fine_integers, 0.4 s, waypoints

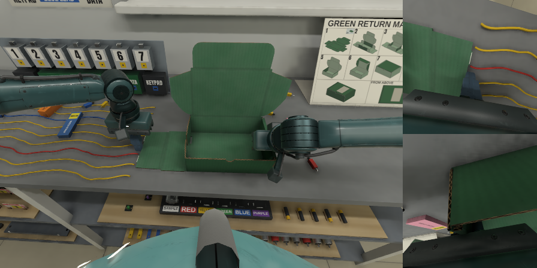R 487 -160 26, 60 2 -80, -3 100 0, 9. L 468 220 12, -1 1 -100, -1 100 1, 0. Base. Head 3 46. Camera 110 5 444, 70 4 -71, 6 -100 0
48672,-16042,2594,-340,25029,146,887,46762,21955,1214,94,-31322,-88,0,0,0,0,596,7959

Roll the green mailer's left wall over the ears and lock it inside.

48689,-16127,2313,-401,24844,92,0,46798,21322,2919,468,-31301,-12,15,5,-34,4,595,7954
